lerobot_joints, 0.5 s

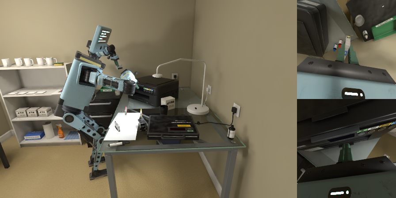R joints 100 42 -76 129 45 -81 63, 502 -104 181, 59 24 -77, 37 -93 0, 0. L joints 157 67 -96 128 103 -102 82, 402 320 359, 28 12 -95, -38 93 1, 12. Torso joints 391. Base. Camera 19 -1606 621, 35 87 -34, 92 -38 -3
{"right_j1.pos": 99.6, "right_j2.pos": 42.1, "right_j3.pos": -75.9, "right_j4.pos": 129.4, "right_j5.pos": 45.0, "right_j6.pos": -80.9, "right_j7.pos": 63.1, "right_grip.pos": 0, "left_j1.pos": 157.0, "left_j2.pos": 67.1, "left_j3.pos": -95.9, "left_j4.pos": 127.9, "left_j5.pos": 102.5, "left_j6.pos": -102.5, "left_j7.pos": 81.8, "left_grip.pos": 11, "t1.pos": 390.9, "forward.pos": 0.0, "left.pos": 0.0, "turn_left.pos": 0.0}

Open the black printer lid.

{"right_j1.pos": 102.9, "right_j2.pos": 40.6, "right_j3.pos": -74.8, "right_j4.pos": 124.6, "right_j5.pos": 48.3, "right_j6.pos": -78.3, "right_j7.pos": 58.9, "right_grip.pos": 0, "left_j1.pos": 157.1, "left_j2.pos": 67.2, "left_j3.pos": -95.8, "left_j4.pos": 127.9, "left_j5.pos": 102.6, "left_j6.pos": -102.6, "left_j7.pos": 81.7, "left_grip.pos": 0, "t1.pos": 390.2, "forward.pos": 0.1, "left.pos": 0.0, "turn_left.pos": 0.0}
